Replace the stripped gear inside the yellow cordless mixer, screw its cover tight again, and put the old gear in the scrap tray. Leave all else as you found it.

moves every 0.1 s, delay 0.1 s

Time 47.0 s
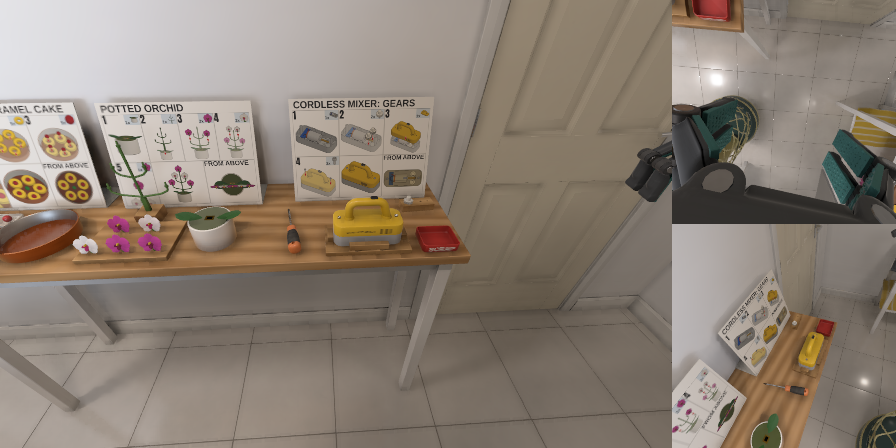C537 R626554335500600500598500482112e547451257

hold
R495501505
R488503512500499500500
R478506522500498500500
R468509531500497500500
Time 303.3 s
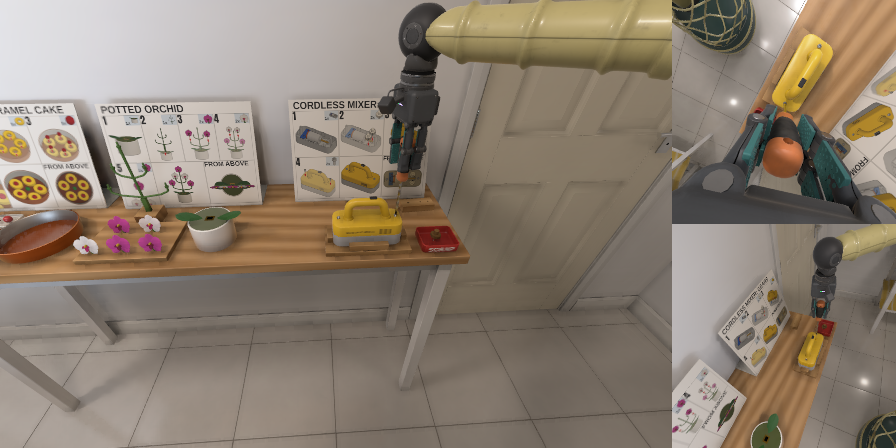C537 R540568399502600500493500600030e622508311

R497503502501555502500e491482492
R498503502501555502500
R499503502501555501500e489481491
R499503502501555501500
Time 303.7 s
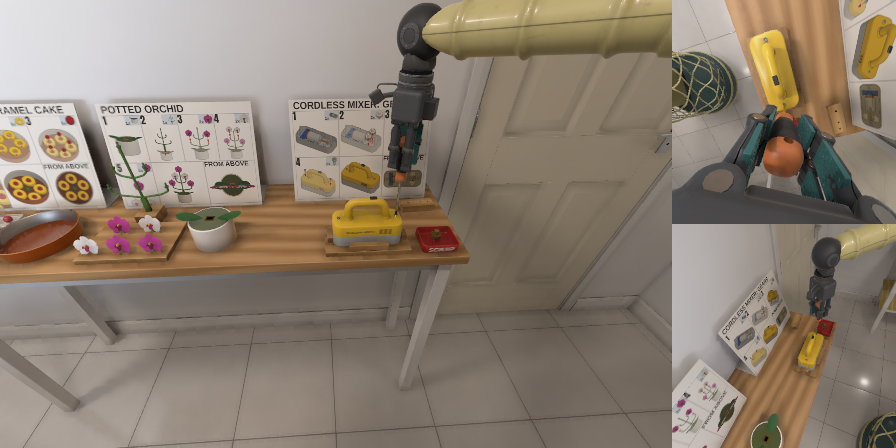C537 R540568399501600500567499574030e617500308

R499503502501556501500e485479491
R499503501501557501500
R499503501500557501500e481478490
R499503501500557501500
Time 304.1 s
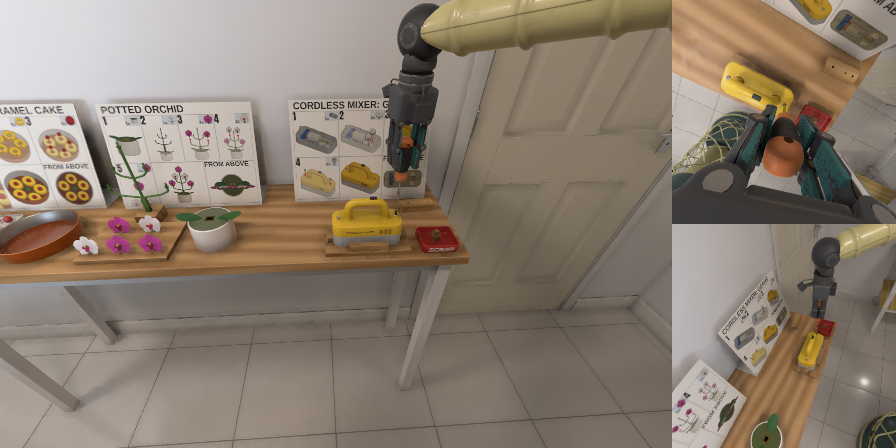C537 R540568400501600501600499499030e609490304

R499504501500557501500e477479490
R498504500500557501500e476479490
R498504500500557501500e473479490
R498504501500557502500e470479490
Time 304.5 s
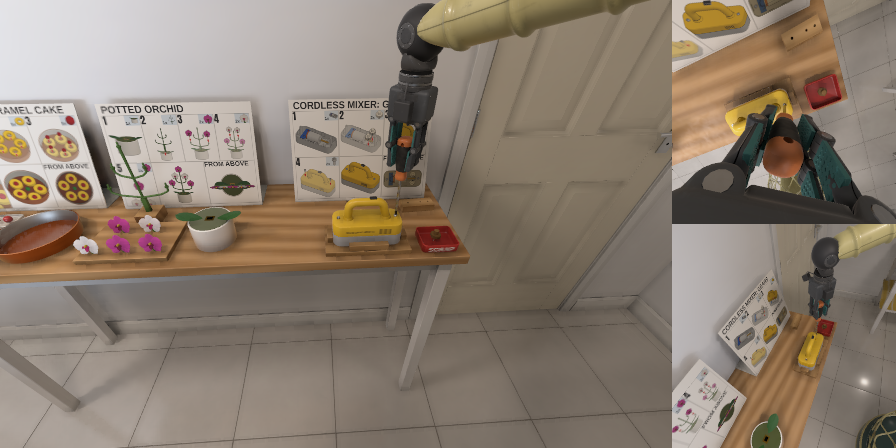C537 R541568400502600501566500425030e598480299

R499504501500558502500e468480490
R499503501500554502500e469482490
R499496502501534501500
R499489502501508501500
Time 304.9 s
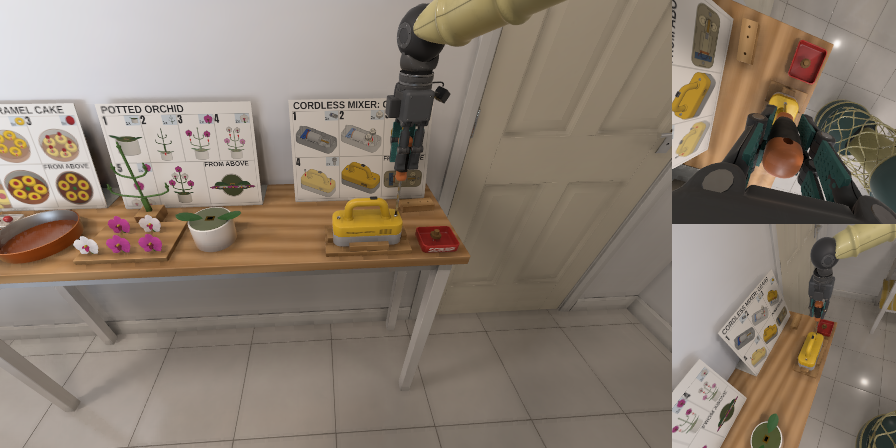C538 R541567400502600500500500400030e585473295

R500488502501477501500e518506501
R500494499500453500500e531516509
R499500500500442499500e534522513
R498501500500440499500
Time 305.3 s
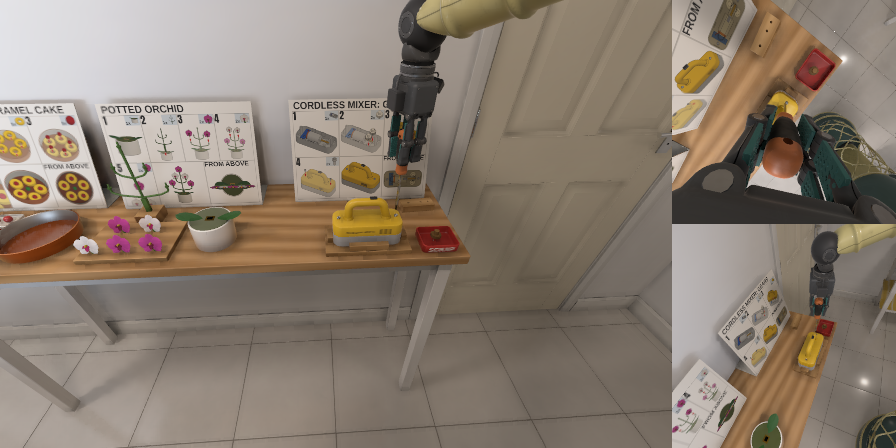C538 R540565400501600501554501416030e596478297

R498499499500442499500e529523513
R499499498500443499500
R499501499500443499500e525524512
R499501499500443499500
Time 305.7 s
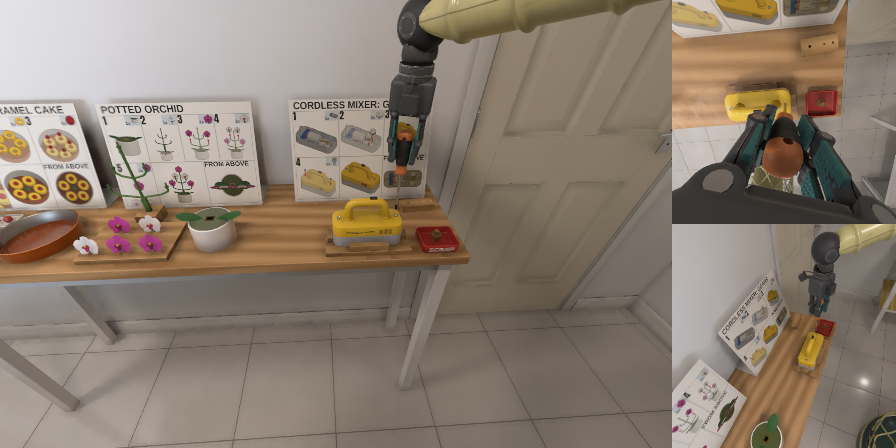C537 R540565400501600501599499487030e607488302

R499500498500443499500e520524511
R499499498500443500500
R500500498500444499500e517523511
R500500498500445499500
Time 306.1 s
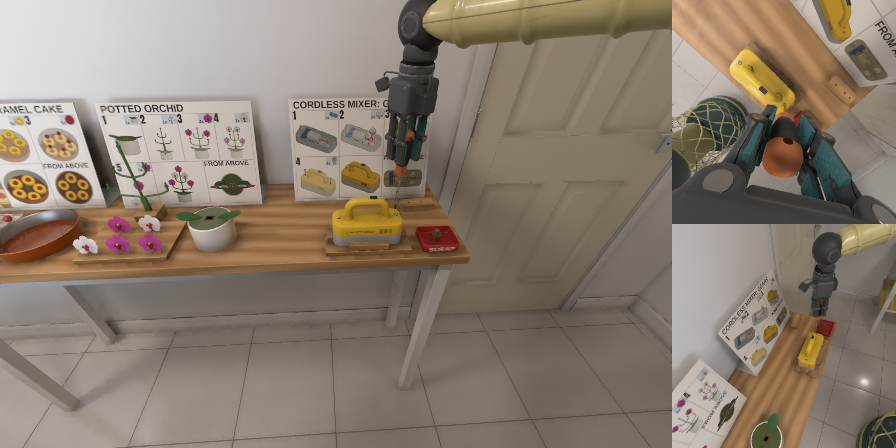C538 R540565399501600501575498566030e616498306

R500500499500446499500e513521510
R500499499500446499500
R501500499500445499500e511520509
R501500498500445499500
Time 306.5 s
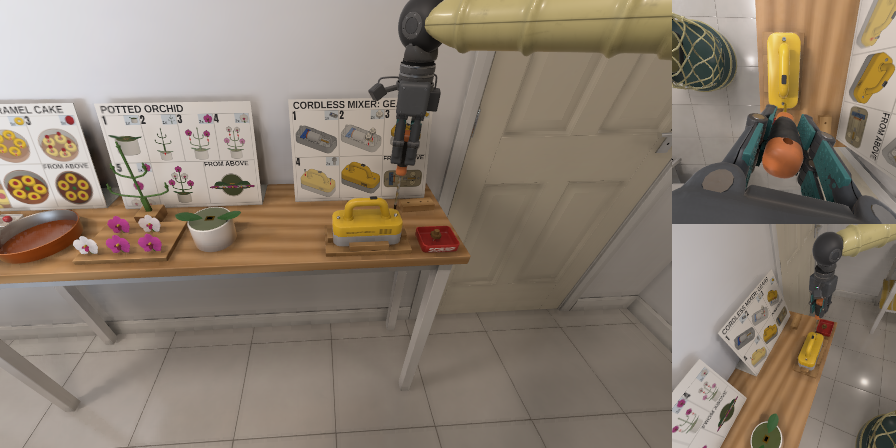C538 R540565399501600501493499600030e621506310

R501500499500445499500e510520508
R501500499500445499500
R502500500500446499500e508519508
R502499500500447499500
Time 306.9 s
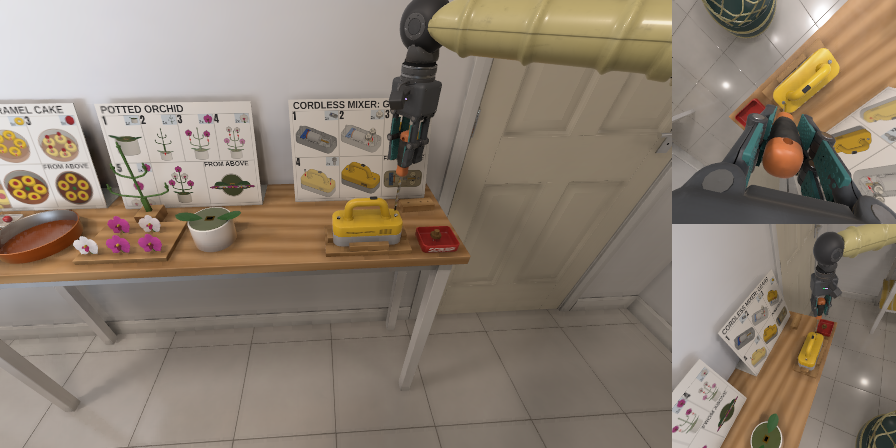C538 R541565399501600501429500570030e625515313

R501500500500448500500e506518507
R501500500500448500500
R501500501500448499500e504517507
R501500501500456499500
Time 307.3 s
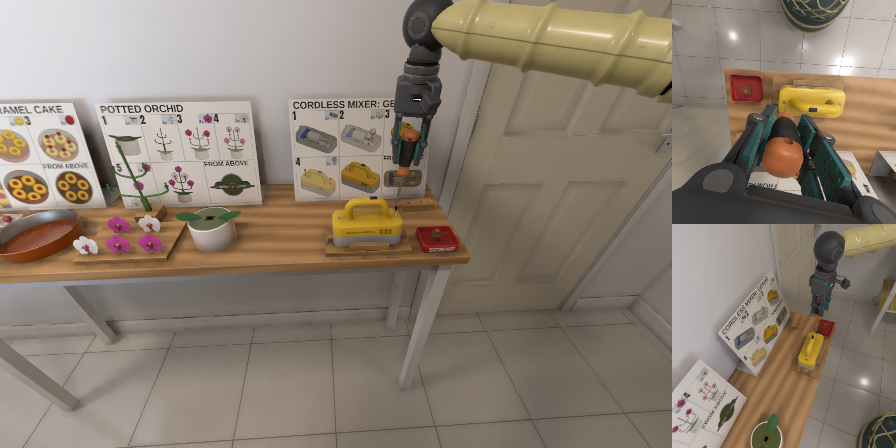C537 R541565399501600501400501500030e627522316

R500500501500476499500
hold
hold
hold
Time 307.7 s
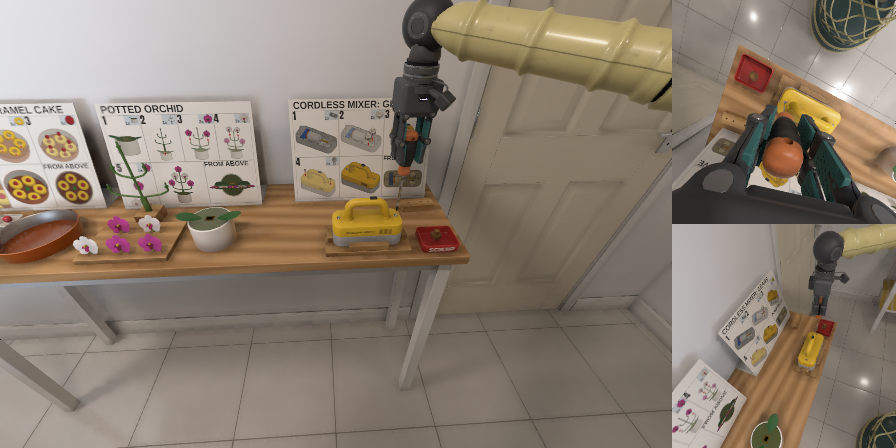C537 R542565399501600501402501479030e628523317

R500504501
R500507502
R500509502
R499509500500503500500
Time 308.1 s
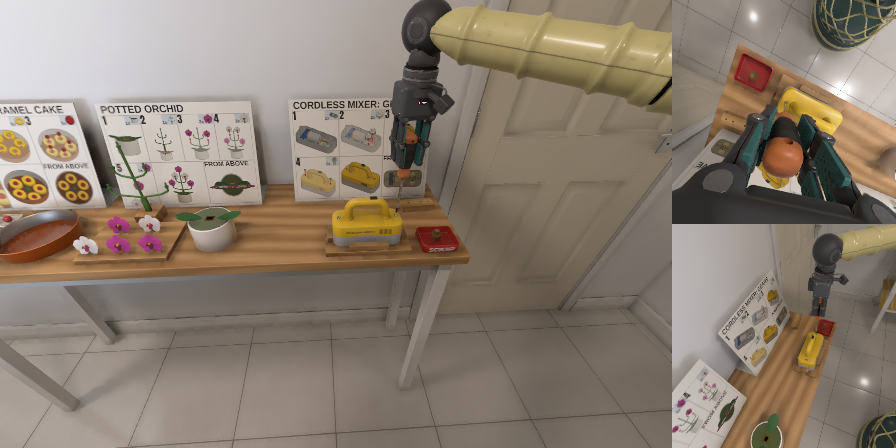C538 R542567400501600501402501479030e628524317

R499506499500521501500e501500499
R499506498500541501500e500495497
R499506499499550502500e498489495
R498506499499552502500e497487495
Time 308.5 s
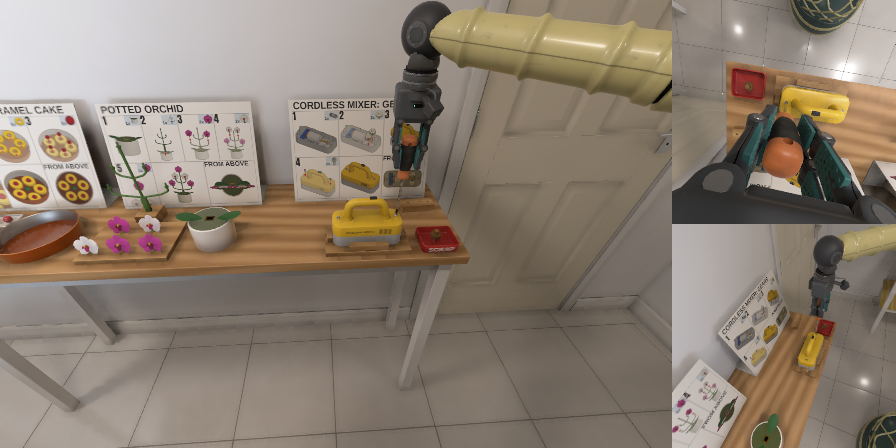C537 R542568399501600501404501528030e627520315

R497506499500553501500e496487495
R496506499500554502500e495486494
R496506500500555502500e495486494
R496506501500555502500e495486494
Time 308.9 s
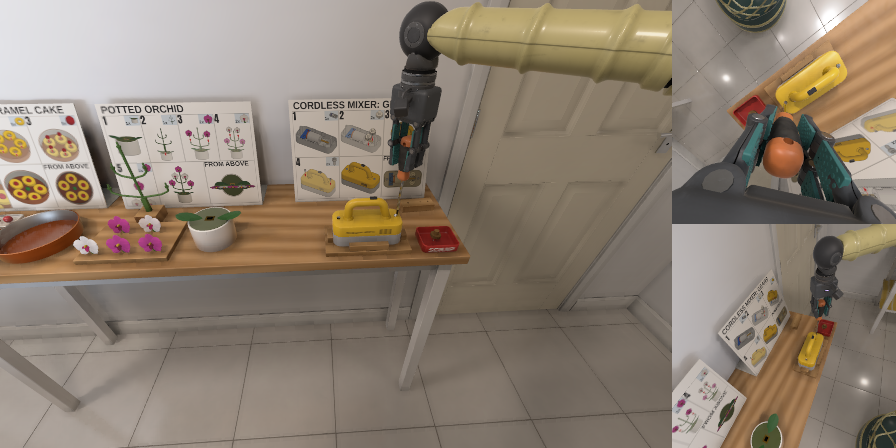C537 R541568399502600501453500588030e624513313

R496506501501555502500e494485493
R497506502501555502500e494484492
R498506502501555502500e493483492
R498506503501555502500e491482492
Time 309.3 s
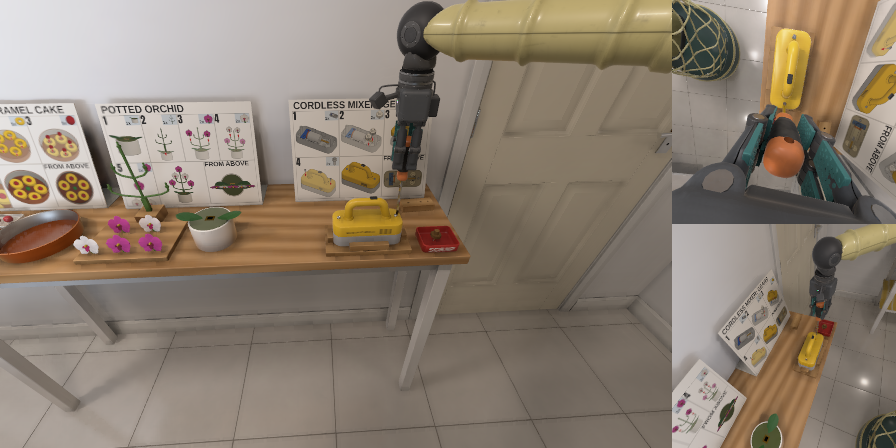C537 R540568399501600500532499595030e620506310

R498506502501555501500e489482492
R499506502501556501500e488481491
R500506502500557501500e486479491
R500506502500558501500e484479491
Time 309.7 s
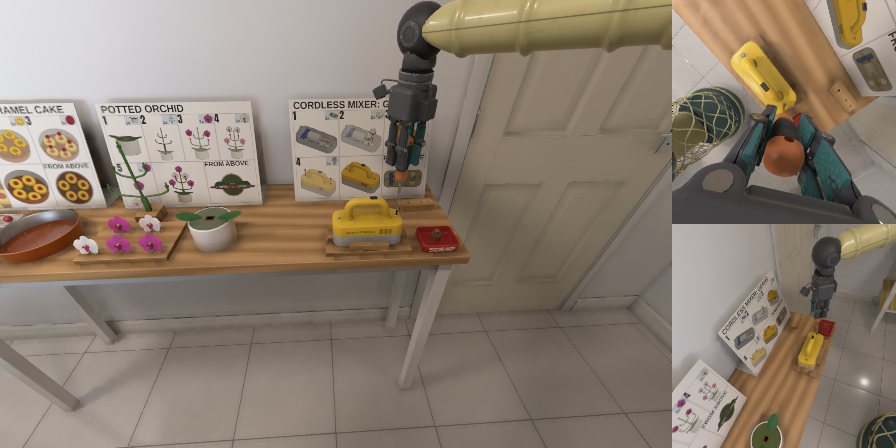C537 R540568400501600501591499541030e615497306

R499506502500558501500e482479491
R499506501500557501500e479478491
R499506501500557501500e478478491
R499506501500558501500e476478491
